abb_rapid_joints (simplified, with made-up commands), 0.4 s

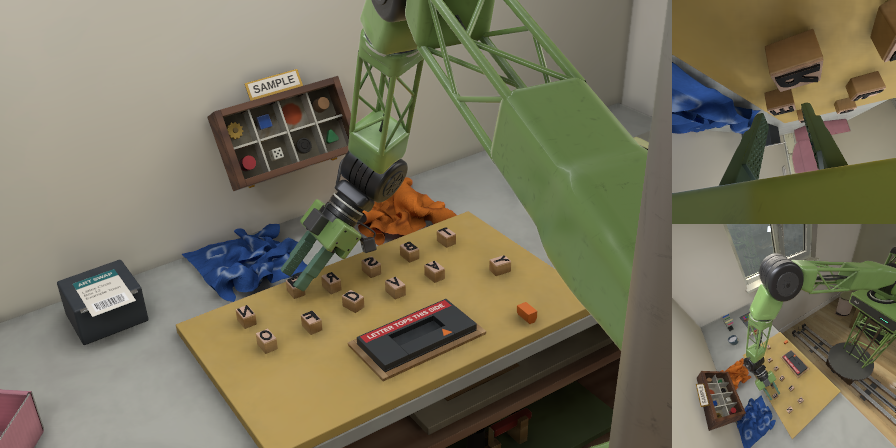R joints 0 69 88 -118 -54 29, 916 179 49, -12 71 -69, -99 -17 0, 44. Torso joints 852. Base. Camera -321 430 934, 82 -22 -52, -30 -95 -7
MoveAbsJ [-0.4,68.7,87.8,-118.3,-54.1,29.4], v10, fine, tool0;
g_MoveTo 44.2;
Set_torso [852.3];
Set_base [0.0,0.0,0.0];

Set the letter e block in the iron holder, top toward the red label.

MoveAbsJ [-0.6,69.3,87.6,-117.8,-53.8,29.0], v30, fine, tool0;
Set_base [0.0,0.2,0.0];
